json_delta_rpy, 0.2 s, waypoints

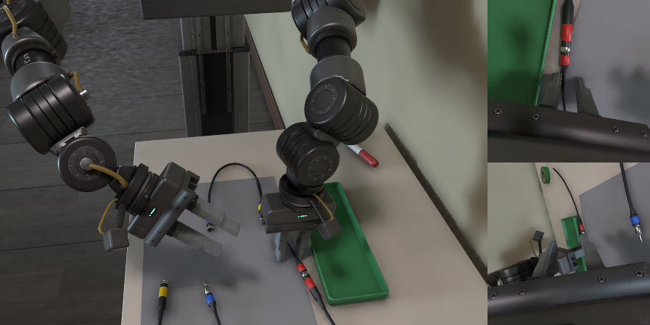R 742 -56 143, 25 80 -54, 0 -56 -83, 38. L 679 65 16, 4 -7 -100, 7 -99 7, 24. Camera 1175 -84 634, -77 11 -63, 14 99 0

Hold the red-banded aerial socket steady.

{"right": {"position": {"x": 0.0, "y": -0.2, "z": 0.0}}, "left": {"position": {"x": 5.3, "y": 7.3, "z": -0.2}, "rotation": {"roll": 1.0, "pitch": -0.7, "yaw": 2.6}}}
